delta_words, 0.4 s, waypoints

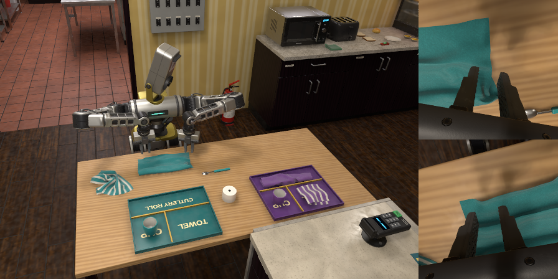R -304 1116 1423, 0 100 0, 96 0 29, 28. L -66 1110 1435, 0 100 1, 99 0 -15, 26. Base. Camera 1178, 2 58 81, 100 -4 0

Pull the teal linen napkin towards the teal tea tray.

R right 0 L left 45 down 9 away 33 ccw 21 B500500500
